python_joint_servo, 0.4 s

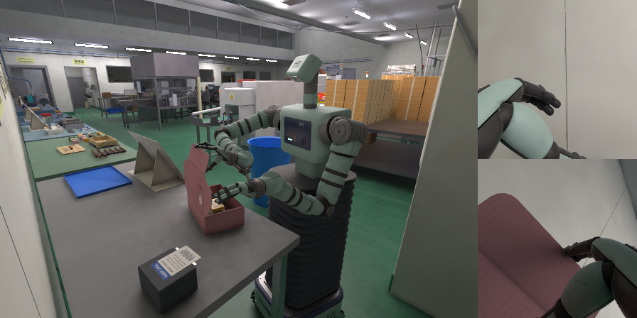R joints 71 33 -84 109 -1 -118 139, 540 -21 254, 96 0 -29, 29 0 96, 81, tips 13 -12 102, 18 101 98, 4 96 103. L joints 18 1 3 113 -21 -43 81, 582 254 216, 91 -17 -39, -39 -69 -61, 66, tips 13 0 104, 18 -79 105, 3 -78 105. Torso joints 290. Base. Camera 808 837 545, -43 -85 -31, -89 45 -1
right.servo_j([1.246, 0.568, -1.462, 1.903, -0.018, -2.064, 2.420])
right.gripper.move(0.081)
right.move_thumb(0.013, -0.012, 0.102)
right.move_index(0.018, 0.101, 0.098)
right.move_middle(0.004, 0.096, 0.103)
left.servo_j([0.319, 0.020, 0.047, 1.973, -0.358, -0.753, 1.411])
left.gripper.move(0.066)
left.move_thumb(0.013, 0.000, 0.104)
left.move_index(0.018, -0.079, 0.105)
left.move_middle(0.003, -0.078, 0.105)
torso.move(0.290)
base.move(0.000, 0.000, 0.000)

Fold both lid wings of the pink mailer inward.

right.servo_j([1.124, 0.517, -1.531, 1.879, -0.102, -2.138, 2.488])
right.move_thumb(0.013, -0.013, 0.102)
right.move_index(0.018, 0.080, 0.106)
right.move_middle(0.004, 0.091, 0.104)
left.servo_j([0.321, 0.018, 0.048, 1.975, -0.361, -0.756, 1.411])
left.move_middle(0.003, -0.079, 0.105)
torso.move(0.289)
